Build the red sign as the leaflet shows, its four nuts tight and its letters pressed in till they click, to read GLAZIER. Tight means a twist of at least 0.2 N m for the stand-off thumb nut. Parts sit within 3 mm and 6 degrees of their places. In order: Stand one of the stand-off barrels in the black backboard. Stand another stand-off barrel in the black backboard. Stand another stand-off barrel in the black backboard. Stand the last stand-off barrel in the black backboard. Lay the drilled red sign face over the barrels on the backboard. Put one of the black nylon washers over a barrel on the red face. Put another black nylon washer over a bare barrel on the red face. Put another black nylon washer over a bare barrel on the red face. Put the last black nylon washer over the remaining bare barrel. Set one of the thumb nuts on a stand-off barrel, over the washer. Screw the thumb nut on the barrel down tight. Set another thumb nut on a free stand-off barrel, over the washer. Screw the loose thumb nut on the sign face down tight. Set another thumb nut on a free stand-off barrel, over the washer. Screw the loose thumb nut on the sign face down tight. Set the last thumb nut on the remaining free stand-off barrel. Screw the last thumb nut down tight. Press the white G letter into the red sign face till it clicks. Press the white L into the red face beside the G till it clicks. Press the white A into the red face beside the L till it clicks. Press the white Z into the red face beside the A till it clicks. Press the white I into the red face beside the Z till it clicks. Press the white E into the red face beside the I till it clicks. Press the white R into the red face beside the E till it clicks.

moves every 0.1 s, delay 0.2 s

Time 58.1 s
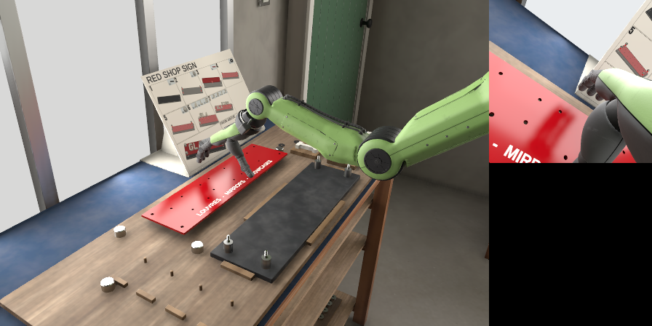C527 R489629491500600499416501555096t515468610i521624611m504627611r488626609e571592442

R500502500t500504503i500498501m500499500
R499513500t500499500i500499500m500501500
R500524500m500500501
R500525500i500501499
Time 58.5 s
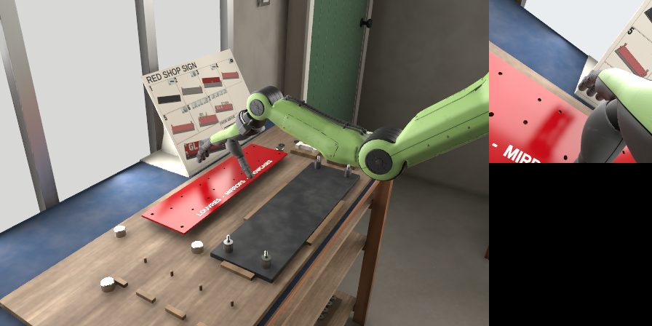C527 R489631491500600500416500555096t516471612i521623612m504626611r488626609e572593441

R500520500i500501500
R500511500
hold
hold
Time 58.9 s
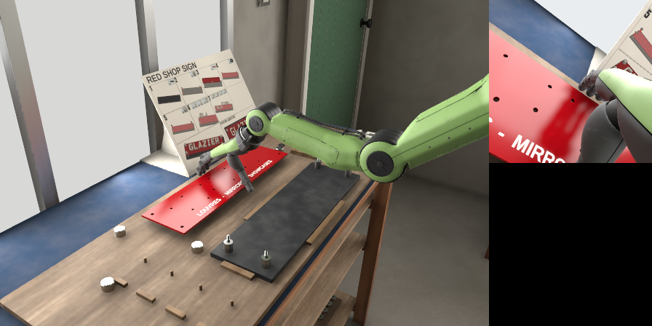C527 R489639491500600500416500555096t515468611i521625611m504625612r488626609e572594441

hold
Rt500508505i500492506m500492506r500492506
Rt500513508i500488509m500488509r500489509
Ri500488508m500488508r500489508
Rt500505504i500501499m500488508r500488507
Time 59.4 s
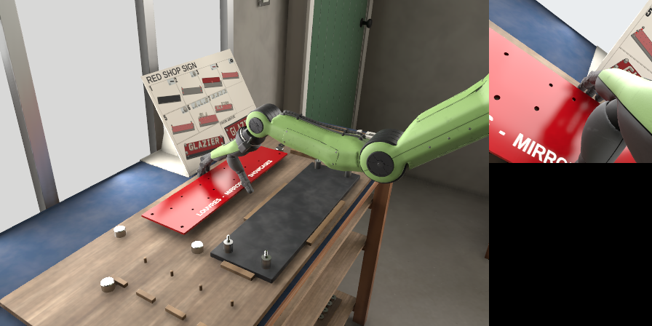C527 R489639491500600500416500555096t515474615i521620616m504619618r488620614e572594441

Rt500499500i500495502m500500499r500498501
R501502499t500508503i500490504m500499498r500497501
Rt500519506i500484506m500497498r500496501
Rt500521507m500494501r500496501
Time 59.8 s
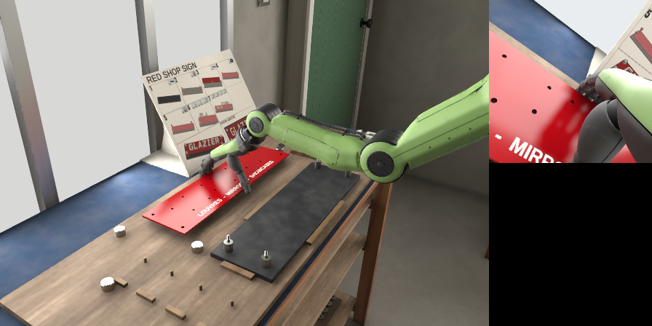C527 R489639491499600500416500555096t516475617i521617618m504614621r487615617e572594441

Rt500522507i499481507m500489504
Rt500524507
Rr500498501
Rt500525507m500492502
hold
R501498500
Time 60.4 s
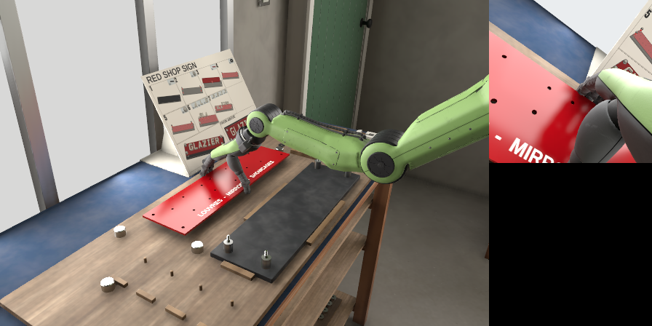C527 R489639491499600500416499555096t515478618i521615619m504612622r487614617e573594441

R501493500
R500486501
R499479501
R500476501
R500476500
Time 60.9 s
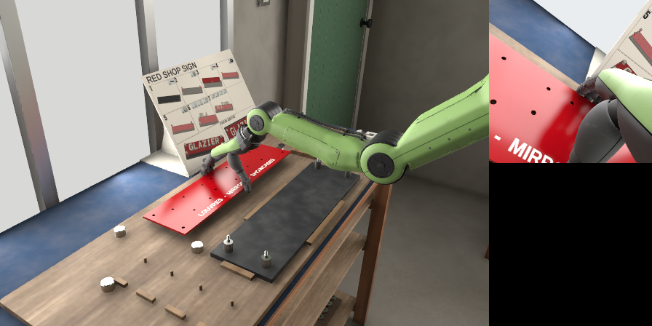C527 R489636491500600500416500555096t516478618i521614620m504612622r487614618e572594441

R500481500
R499490500
R500497500t498525507i500482506m501491502r501498501
hold
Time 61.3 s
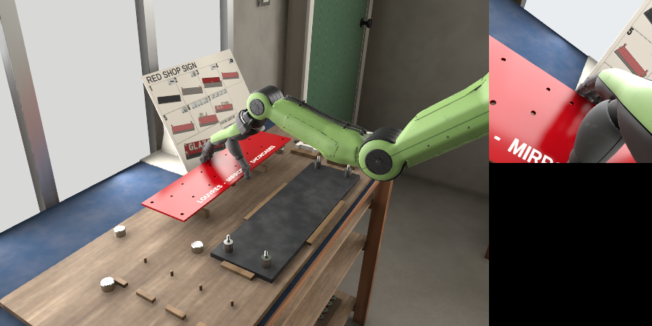C527 R489628491500600500416500555096t516478618i521614620m504612622r487614618e571593441

hold
R508492495
R517486489
R525489484
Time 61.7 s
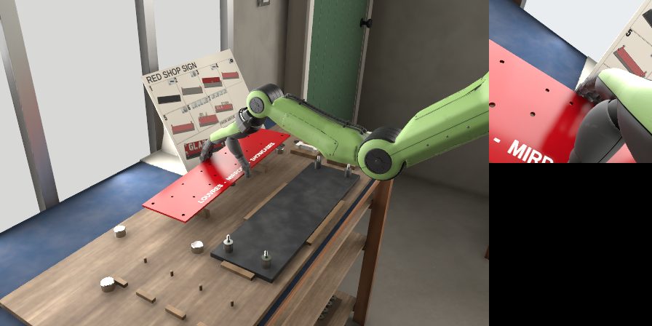C527 R489627491500600500416500555096t515477618i521614620m504612622r488614618e572594441

R529496482
R530500481500499499500t501525507
R529500481
R529499481
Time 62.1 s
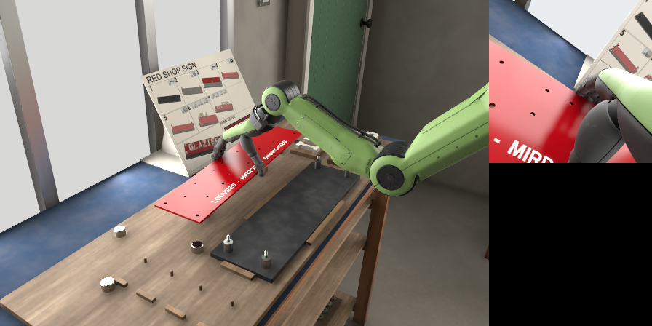C527 R499624485499600500416499555096t515477618i522614620m504612622r488614618e578601437

R529499481
R530499481
R530499481
R529500481
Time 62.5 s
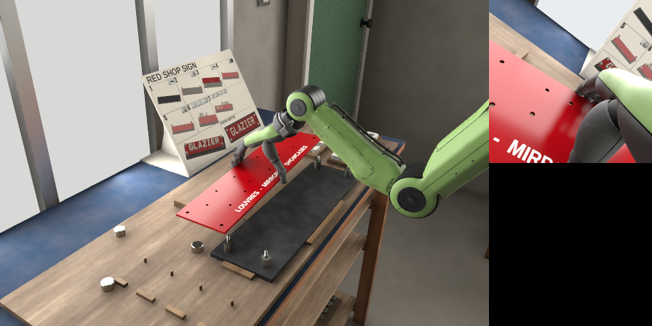C527 R513624476500600500416500554096t516477618i522614620m504612622r488614618e590610429

R529500481500499499500
R529499481
R527499482
R517499489
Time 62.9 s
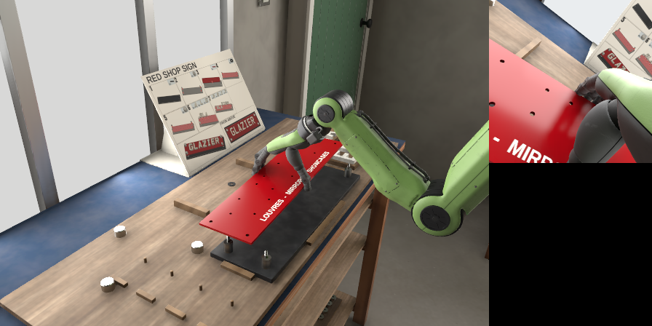C527 R526624467500600501416500554096t516477618i522614620m504612622r488614618e600616422

hold
R500500500
hold
hold
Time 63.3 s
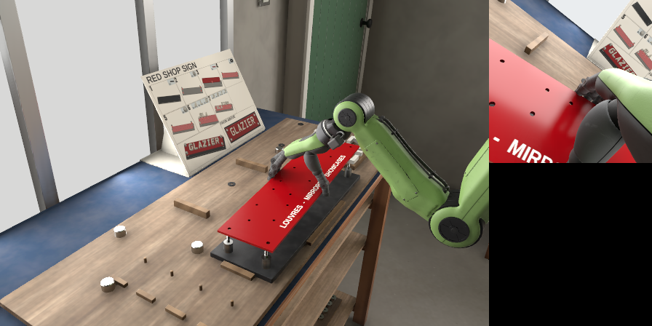C527 R532624463500600501416500554096t516477618i522614620m504612622r488614618e604617420

R500500500t500526507i499483506
R500502500500501500500
hold
hold
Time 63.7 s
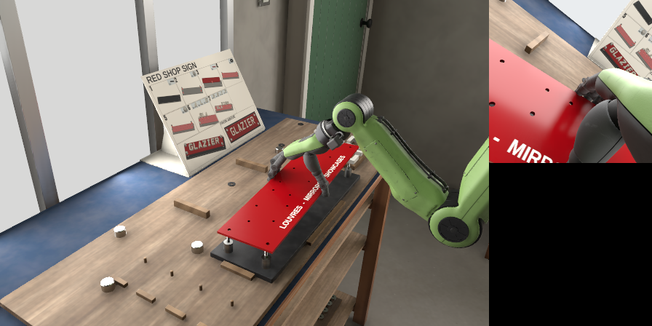C527 R532624463501600501416500554096t516477618i521614620m504612622r488614618e604617420

hold
hold
hold
R500500499
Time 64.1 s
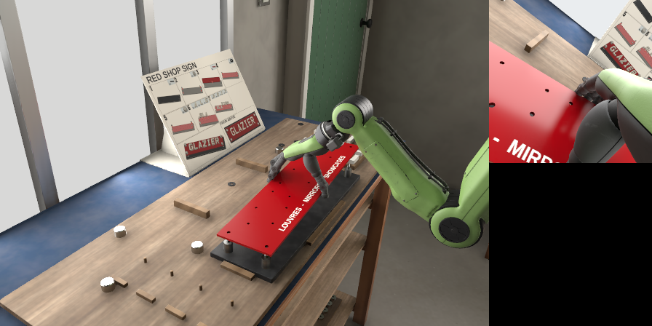C527 R532625463501600500416500554096t516478618i521615620m504612622r488614618e604617420

R499502499500500500500
R499503499t499526507i499483505m500490502r500499500
R500503500
R501504500
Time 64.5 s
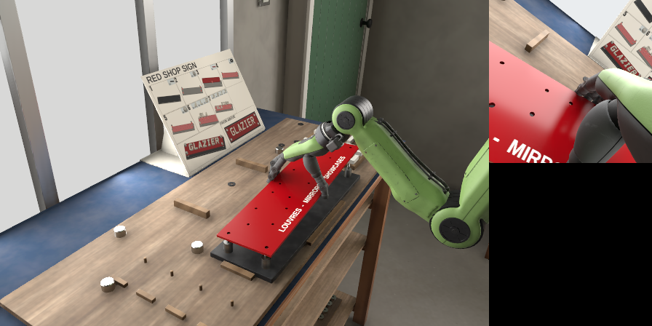C527 R532626463500600500416500554096t516478618i521615620m504612622r488614618e605617420

R501504500
R501504500
R500504500
R500504500
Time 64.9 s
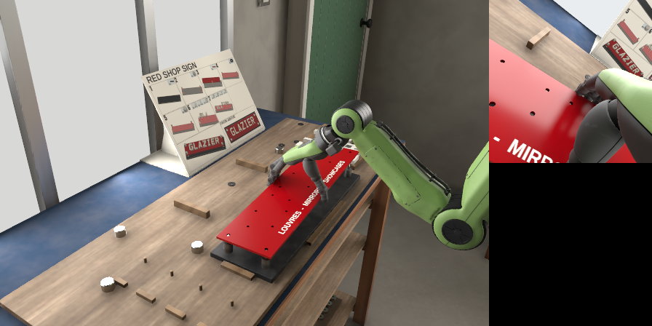C527 R532628463501600500416501554096t516478618i521614620m504612622r488614617e606618419

R500504500
R500504499
R500504499
R501504500t499527507r500500499
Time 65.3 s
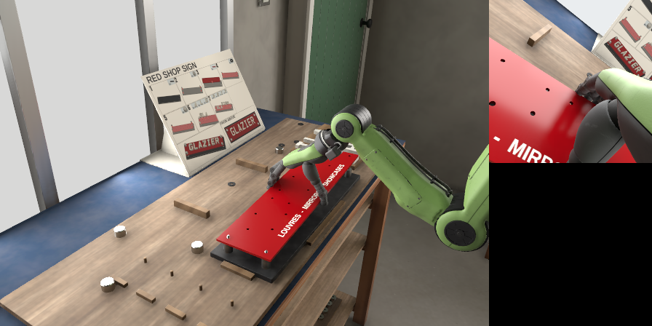C527 R532630463501600500416500554096t516478618i521614620m504612622r488614617e607618418

R501504500
R500504500
R500504500r500501499
R500504500
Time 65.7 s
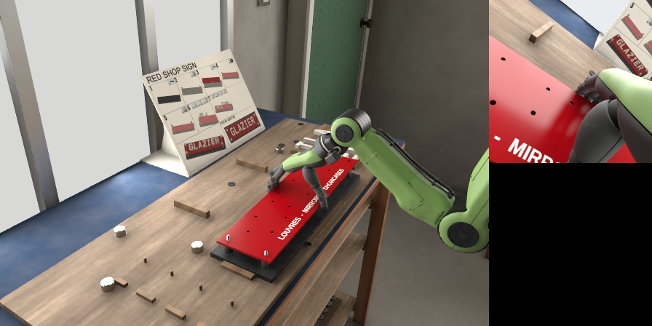C527 R532633463501600500416500554096t515478618i521615619m504612623r488615616e608618418

R500504500r500498501
R500503500
R501502500500500500500
hold
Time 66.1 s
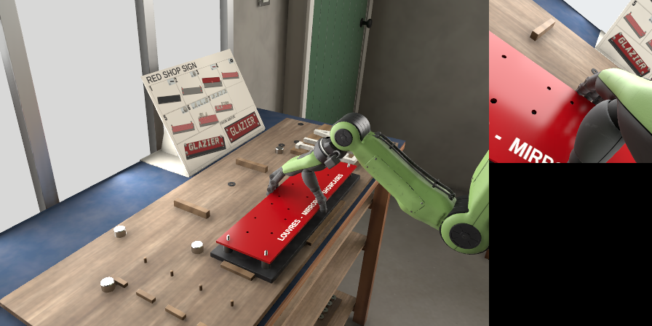C527 R532635463500600500416500554096t515478618i521615619m504612623r488615616e608618417

hold
R500499500500500500500
hold
hold
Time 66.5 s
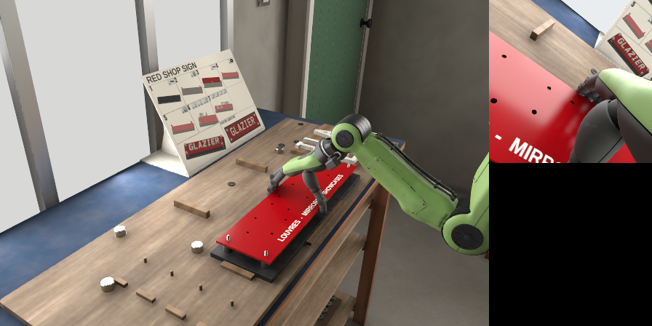C527 R532635463499600501416499554096t515478618i521615619m504612623r488615616e609619417

hold
R500499500500500500500
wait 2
Ri500484506r500497501
Rt500526507i500485505m500490501
R500500500t499513505i500493503m500495501r500499501
Rt500499500i500499500m500501500r500501500
Rt500499499i500501499m500502499r500502499
Rt502498498i500502498m500503498r500503497
Rt502497497i500503497m500503497r500504496
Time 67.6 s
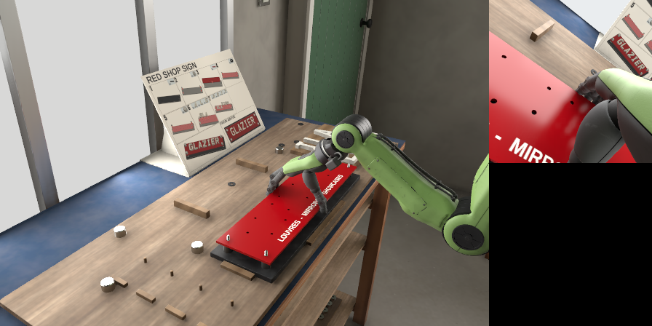C527 R532635463499600501416498554096t515477617i521616619m504613622r488615617e609619416

Rt500493495i500509493m500511491r500508494
Rt498492493r500508495
Rt498496497i500505496
Rm500502498
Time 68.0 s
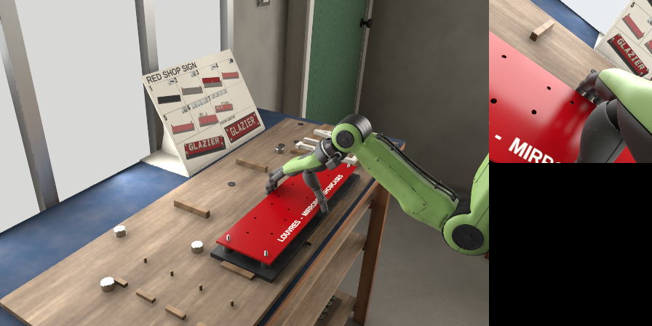C527 R532635463499600501416499554096t517472614i521620615m504619618r488620612e609619417

hold
R500496500
R500490500499500499500
R500479500
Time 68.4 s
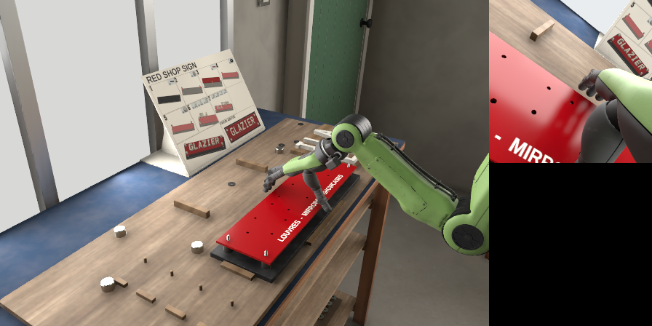C527 R532635463499600501416499554096t515468611i521625611m504626612r488626609e609619417

R500467500
R500471500
R500486500
hold
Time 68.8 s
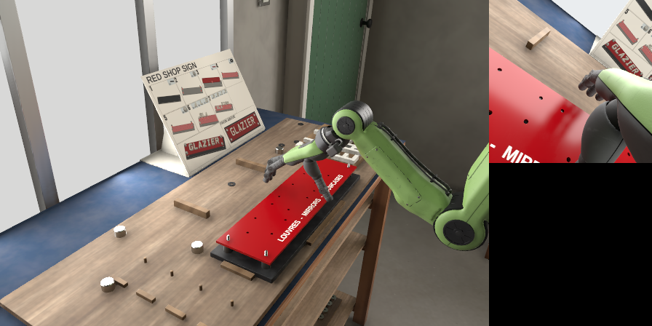C527 R532624463500600500416499554096t515468611i521625611m504626612r488626609e604617420

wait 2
Rt500501501i499498502m500498501
Rt500505504i497494506m500482504r499490505
Rt502510508i496487510m500441495r499454506
Rt499515510i495484510m501428474r501422480
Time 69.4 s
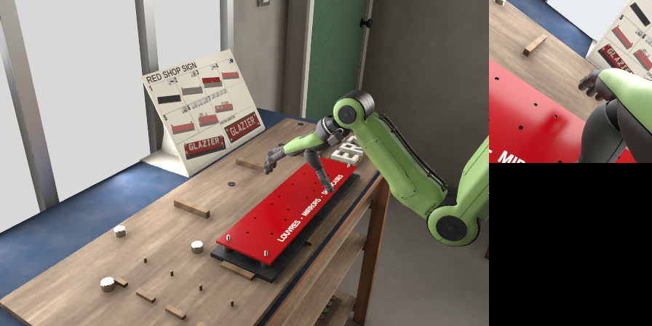C527 R532622463500600500416500554096t515469611i521625611m504625612r488626609e603617421

Rt500515508i497486507m502444460r503431455
Rt500510504
hold
Rm501498494r501499493
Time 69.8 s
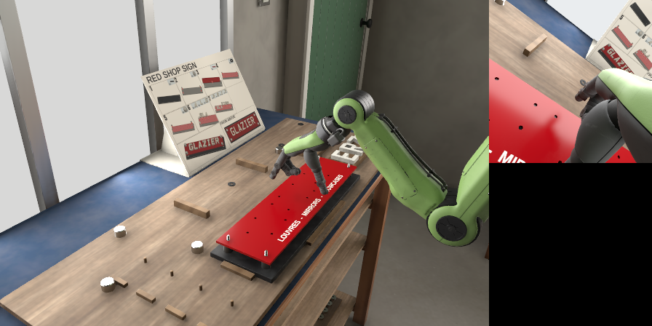C527 R532622463500600500416500554082t515483621i516609622m505551591r489548592e603617421

Rt500502501i500499501r500500495
R490502508500501500500t500514502i500491502r500500496
R476504521500503500500t500516500i500489502
R467505529500503500500t500513498i500485498
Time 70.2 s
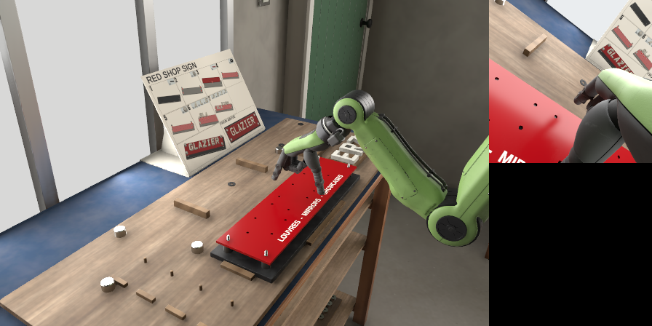C527 R531622464500600500416500554070t515489623i516605624m506544574r490540567e602616422

R464506530500502500500t499509492i499488493
R465506530500502501500t500511486i499488486
R466505531501503501500t501510485i501489485
R466505531t502511490i502490490
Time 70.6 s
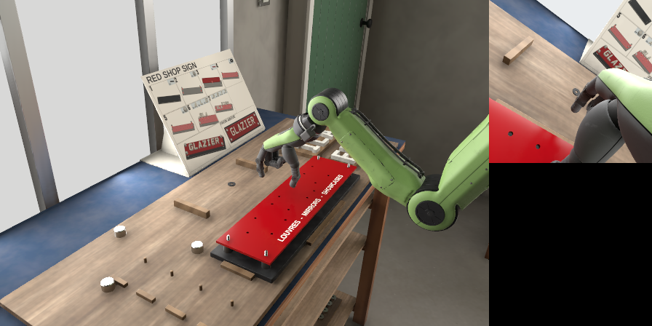C527 R517625476500600499418501558042t515508620i515586621m506544574r490540566e591610431

R465505531500502500500t501510495i502490496
R464506531t500503499i500499500r500500499
R465505531501501501500t500502499i500496499r501500500
R475503523t500501500r501500500
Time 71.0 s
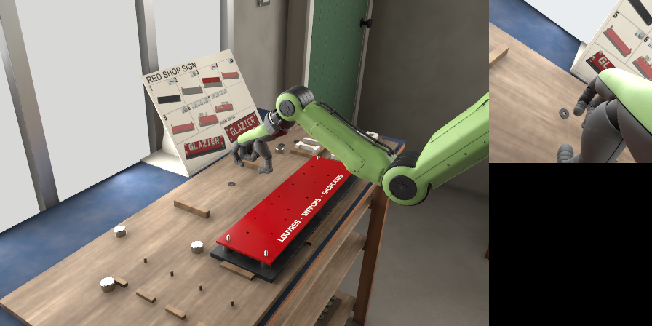C527 R502627489501600499420501560022t517521607i517572608m506544574r490540566e579599440

R490501510r500500501
Rt500501500i500499500
Rt500505498i501495498m500500499r499500499
R500500500t500500499i500500501m500500501r500500499
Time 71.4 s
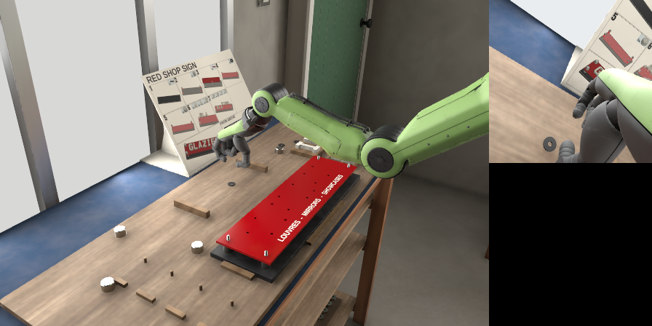C527 R493629497500600500420500561019t517523607i517570607m506544574r491540566e574593444

R499511501t500502499i500497499m500500499
R499528501t500499501i499503501m500500501r500500501
R500535500t500499501
R501530499
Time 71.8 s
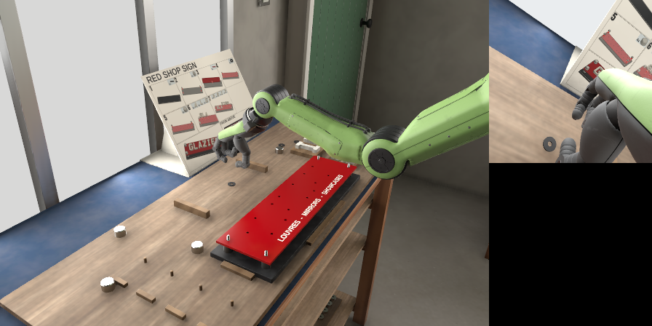C527 R493630497500600500420500561017t517525606i517568607m506544574r490540565e574593444

R500520499
R500512500
R500505500
R500503500
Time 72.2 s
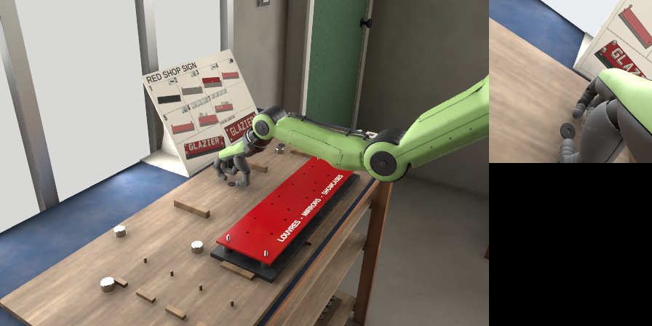C527 R493644497500600500420500561018t517524606i517570608m506544574r490540566e575594444

Ri500500501
hold
Rt500501500i500500501
Rt501505500i501496501
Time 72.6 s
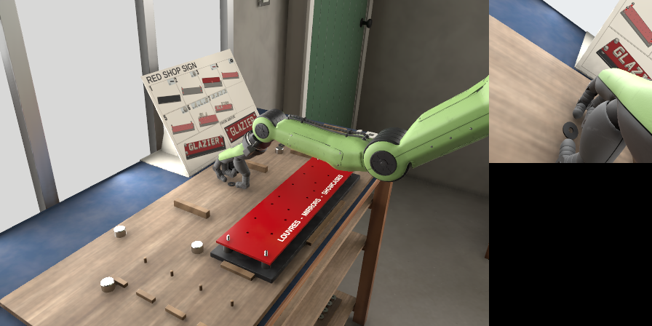C527 R493644497499600500420499561018t517524606i517570607m506544574r490540566e575594444

hold
Ri500495500
Rt500502500i500495500
hold
Rt500502501i500496501
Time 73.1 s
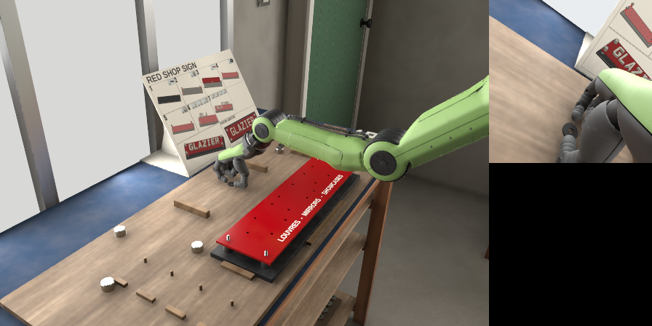C527 R493644497499600500420499561011t517528606i518565607m506544574r490540566e575594444

Rt500503501i500496501
Rt500503500i500496500
Rt500504500i500495500
Rt500501499i500498499r500500499
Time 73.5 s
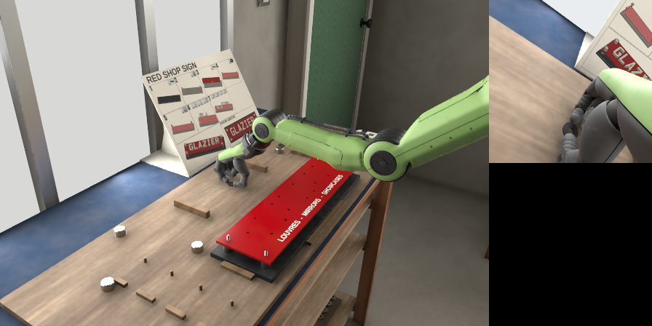C527 R493644497499600500420499561007t517530607i518561608m506544574r490540566e575594444

Rt501503498i501496498m500500498r500500498
R501501500t501506497i501494497m500500497r500500497
R501497499m500500497r500500497
R501493500t500506497i501493497m500500497r500500497
R500490500m500500497r500500497
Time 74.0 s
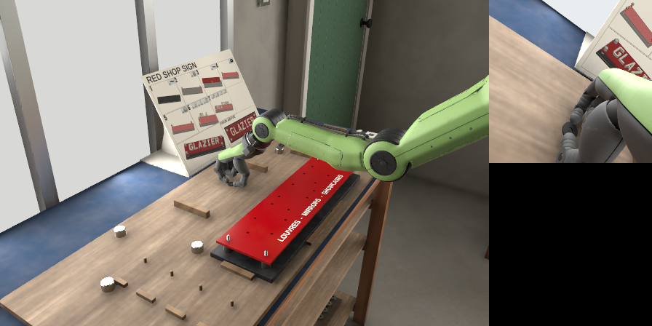C527 R493644497499600500420499561007t518531607i518561608m506544573r490540564e575594444

R501479500
R502463500500501500500m500500497r500501497
R514462502500503500500
R532472503500507500500m500500497r500501497
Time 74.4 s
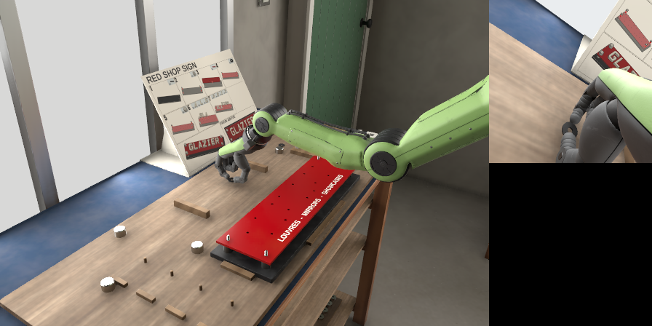C527 R494636497500600500421500561006t518531607i518561608m507544569r490540561e575594444

R546486504499510499500
R552495505499512499500m500500497r500501498
R554500506500514500500
R554501506500515500500
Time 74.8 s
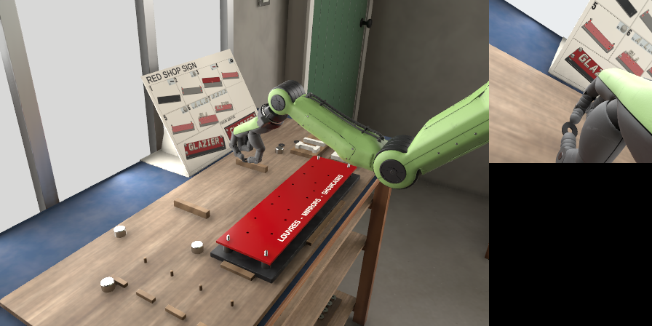C527 R509626498499600500428500570006t518531607i518561608m507544566r490542557e587602444

R554501506499516499500m500501498r500501499
R554501506499517499500
R552501506500517499500
R549501505500517499500
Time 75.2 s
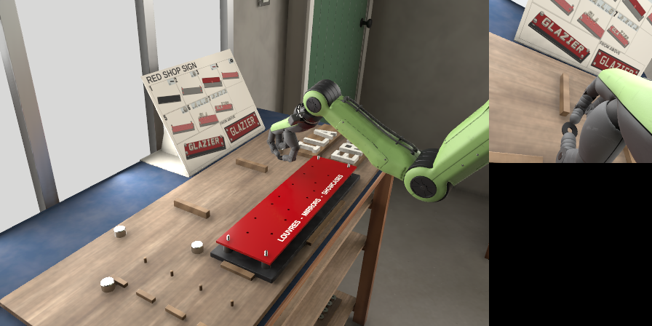C527 R529625500499600500444499583007t518531607i518561608m507544563r490543556e601608446

R546501505499518499500
R543501505500518499500
R540501505500518500500
R538500504500518500500
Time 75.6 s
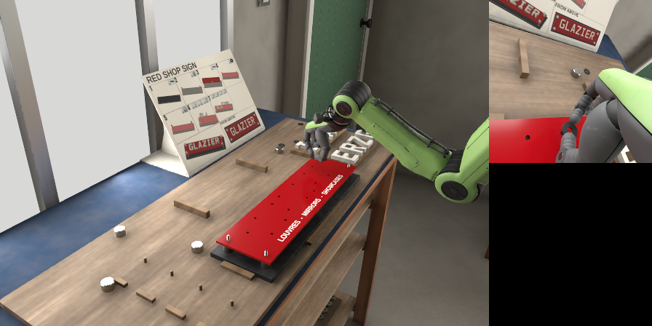C527 R553626502499600500471500596007t518531607i518561608m507545562r490543556e623609450

R533504504500516499500
R528511503500513499500
R518511502500508499500
R508505501
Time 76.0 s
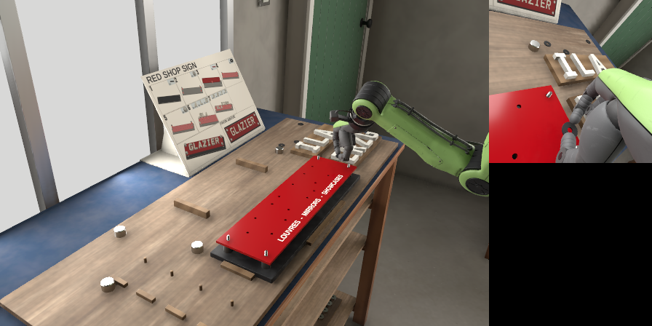C527 R568627504499600500495500600007t518531607i518561608m507545562r490543556e635607452

hold
hold
hold
R500501500
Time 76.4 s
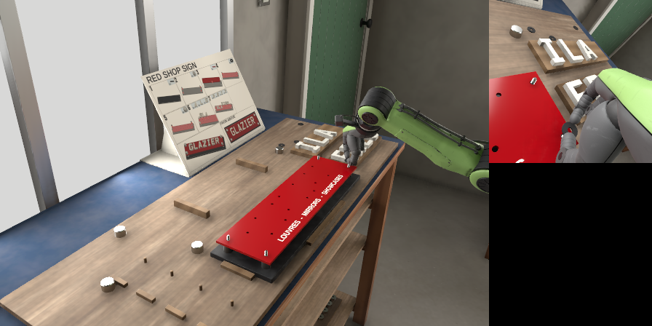C527 R572629504500600500500500600007t518531607i518561608m507545562r490543556e637607452

R501503499
R501505499
R501505499500499500500
R500505499
R500505500500499500500
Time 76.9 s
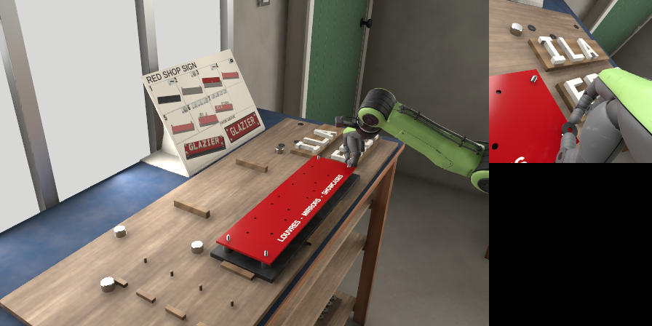C527 R572631504500600500500500600007t518531607i518561608m507545562r490543556e638607451

R500505500500499500500
R500505500500499500500
R500503500500499500500
hold
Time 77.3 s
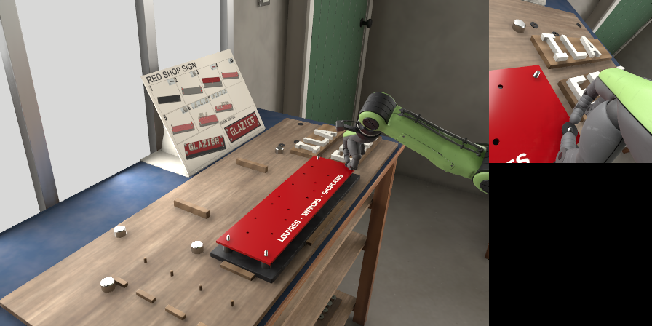C527 R572633504500600500498500600007t518531607i518561608m507545562r490543556e638607450

hold
Rt499504498i501494497
Rt500501499i501498499
Rt500499500i500501500
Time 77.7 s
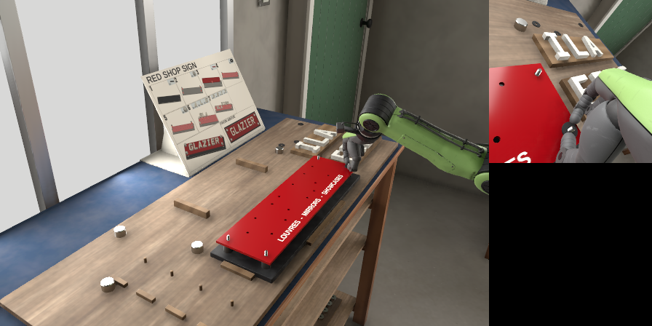C527 R572634504500600500497500600007t518531607i518561608m507545562r490543556e638607450

Rt500497500i499503500
Rt500495501i499504500
Rt500492501i499509500m500499504r500499503
Rt499495500m500498507r500497506
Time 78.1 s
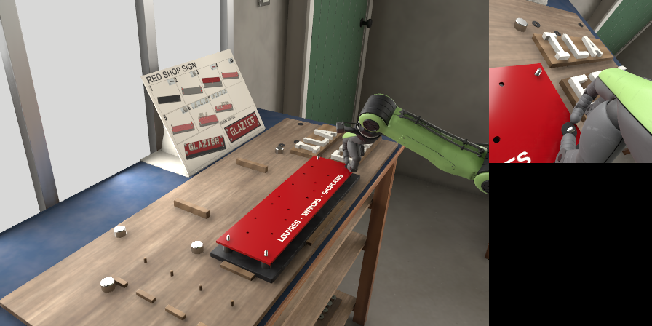C527 R572634504500600500497500600011t518528607i518563608m507545562r490543556e638607450

Rt499498499i499504500m500499509r500497507
Rr500499506
Rm500501505r500500504
R499498499r500500503
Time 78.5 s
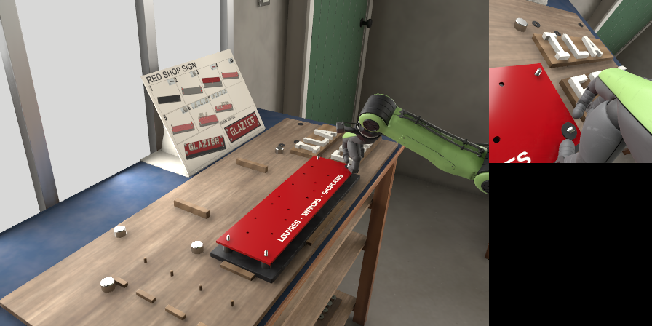C527 R572634504500600500497500600018t517523607i517570608m507543571r490540563e638607450

R500490499500502500500
R501483502500506500500
R505482510500511500500
R509486517500514500500
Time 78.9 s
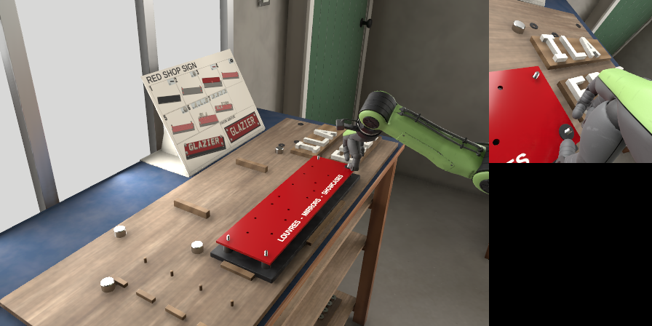C527 R572630504500600500502500600018t517524607i517570608m507544574r490540566e637607452

R512492522500516500500
R513497526500517500500
R514499527500517500500
R515500527500517499500
